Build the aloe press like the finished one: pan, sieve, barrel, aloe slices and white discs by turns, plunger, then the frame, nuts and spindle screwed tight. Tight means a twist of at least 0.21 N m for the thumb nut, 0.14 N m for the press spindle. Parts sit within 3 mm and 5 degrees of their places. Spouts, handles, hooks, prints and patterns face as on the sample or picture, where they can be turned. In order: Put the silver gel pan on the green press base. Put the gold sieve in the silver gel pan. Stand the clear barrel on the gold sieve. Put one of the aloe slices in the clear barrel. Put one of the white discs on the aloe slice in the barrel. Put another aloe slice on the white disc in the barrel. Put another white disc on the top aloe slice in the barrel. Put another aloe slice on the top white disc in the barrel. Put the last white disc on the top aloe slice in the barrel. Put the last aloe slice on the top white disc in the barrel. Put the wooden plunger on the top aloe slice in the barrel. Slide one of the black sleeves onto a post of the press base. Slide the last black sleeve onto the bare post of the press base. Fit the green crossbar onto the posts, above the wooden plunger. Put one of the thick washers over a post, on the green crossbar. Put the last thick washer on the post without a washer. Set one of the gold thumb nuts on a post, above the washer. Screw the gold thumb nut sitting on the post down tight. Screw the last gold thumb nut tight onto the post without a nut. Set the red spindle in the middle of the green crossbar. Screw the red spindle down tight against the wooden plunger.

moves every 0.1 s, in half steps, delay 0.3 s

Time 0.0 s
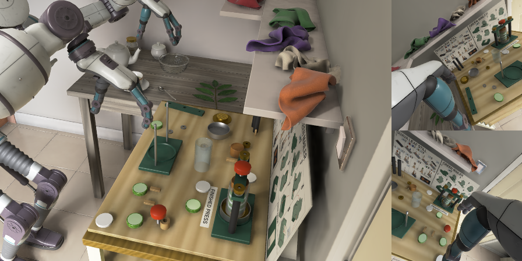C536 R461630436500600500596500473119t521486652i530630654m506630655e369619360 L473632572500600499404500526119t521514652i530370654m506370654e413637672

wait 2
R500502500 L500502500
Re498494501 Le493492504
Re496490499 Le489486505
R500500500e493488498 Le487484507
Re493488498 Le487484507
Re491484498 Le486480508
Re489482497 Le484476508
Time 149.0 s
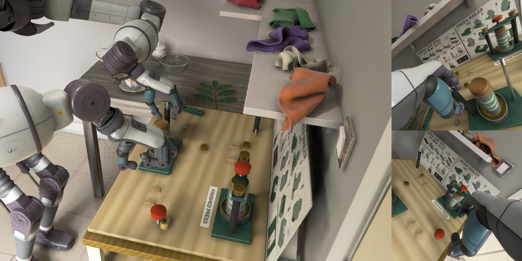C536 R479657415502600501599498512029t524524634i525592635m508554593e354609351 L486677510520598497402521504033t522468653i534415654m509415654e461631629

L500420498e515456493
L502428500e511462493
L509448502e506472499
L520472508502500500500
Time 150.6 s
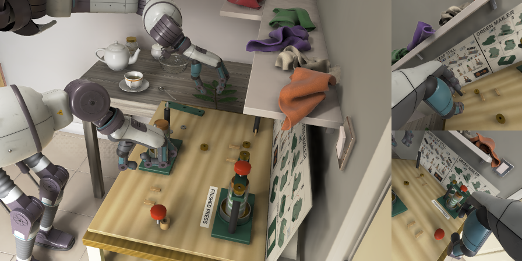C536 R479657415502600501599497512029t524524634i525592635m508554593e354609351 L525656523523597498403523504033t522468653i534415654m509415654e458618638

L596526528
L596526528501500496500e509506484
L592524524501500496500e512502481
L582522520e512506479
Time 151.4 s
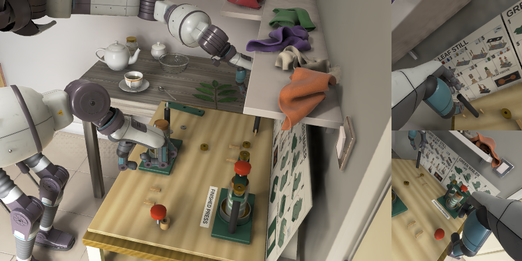C536 R479657415502600501599498512029t524524634i525592635m508554593e354609351 L568667536526597499404526504033t522468653i534415654m509415654e461620633

hold
hold
L500514500
L500530500
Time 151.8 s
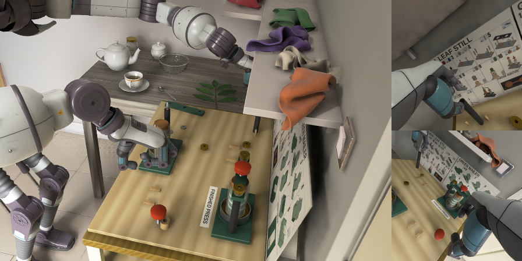C536 R479657415502600501599497512029t524524634i525592635m508554593e354609351 L574668537527596498404527504033t522468653i534415654m509415654e462621631

L498544500
L498550500
L500546500e498514498
L500536500500500498500
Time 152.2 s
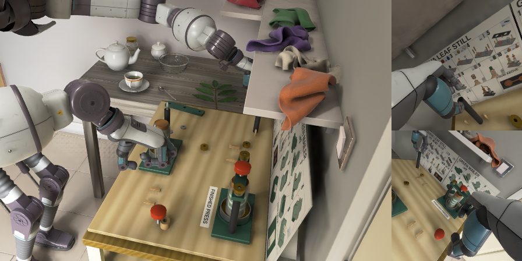C536 R479657415502600501599497512029t524524634i525592635m508554593e354609351 L574671537528596498404528504033t522468653i534415654m509415654e462623631

L500516500
L500506500
hold
hold
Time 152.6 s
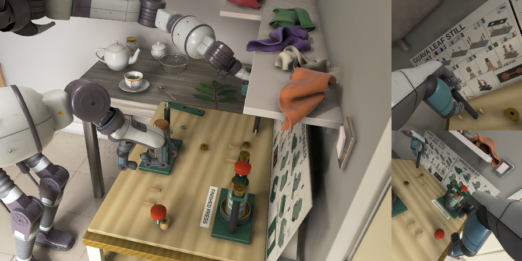C536 R479657415502600501599498512029t524524634i525592635m508554593e354610351 L574680537528596498404528504033t522468653i534415654m509415654e461626631

Lt500499500i500501500m500501500
Lt500496500i500504500m500504500
Li500504500m500504500
Lt500496500i500504500m500504500
Li500504500m500505500
Lt500497500i500504500
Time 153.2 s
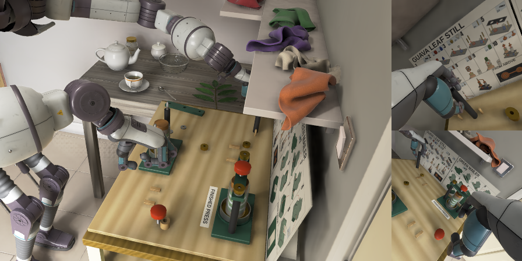C536 R479657415502600501599498512029t524524634i525592635m508554593e354610351 L574681537529596498404529504030t522467653i534417654m509416654e461627630

Li500505500m500505500
Lt500497500i500505500m500505500
Lt499497500i500505500m500505500
Lt499501500i500501500m500505500
